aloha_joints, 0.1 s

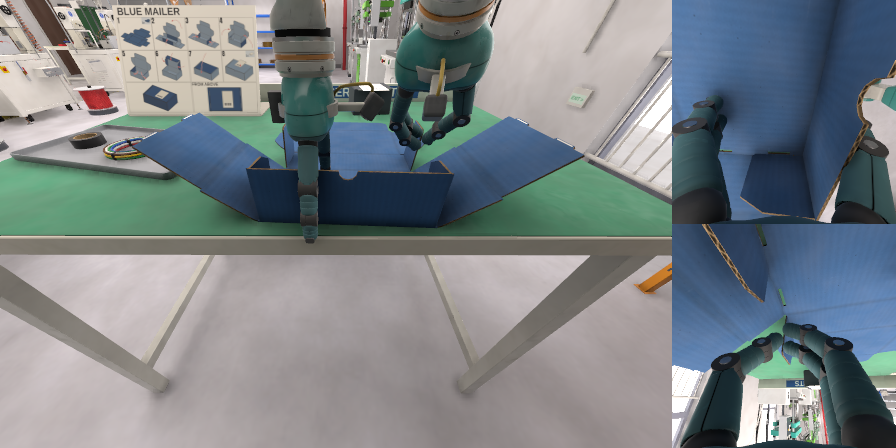R joints 85 47 -72 110 50 -93 4, 531 -127 83, 49 -18 -85, 26 97 -5, 0, tips 0 -10 145, 12 7 146, -12 6 146. L joints 90 36 -78 90 84 -82 73, 463 30 19, -3 -1 -100, -100 1 3, 126, tips 0 75 145, 12 -74 147, -12 -74 147. Torso joints 460. Base. Head 0 40. Camera 191 0 196, 77 0 -64, 0 -100 0
[1.573, 0.621, -1.364, 1.573, 1.469, -1.423, 1.271, 1.00, 0.000, 0.075, 0.145, 0.012, -0.074, 0.147, -0.012, -0.074, 0.147, 1.485, 0.823, -1.248, 1.920, 0.870, -1.622, 0.075, 0.00, 0.000, -0.010, 0.145, 0.012, 0.007, 0.146, -0.012, 0.006, 0.146, 0.460, 0.000, 0.000, 0.000, 0.002, 0.697]

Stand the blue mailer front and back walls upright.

[1.563, 0.612, -1.367, 1.545, 1.485, -1.427, 1.252, 1.00, 0.000, 0.074, 0.146, 0.012, -0.072, 0.147, -0.012, -0.070, 0.148, 1.519, 0.830, -1.192, 1.774, 1.053, -1.577, -0.124, 0.18, 0.000, -0.021, 0.146, 0.012, 0.019, 0.147, -0.012, 0.019, 0.147, 0.460, 0.000, 0.000, 0.000, 0.004, 0.697]
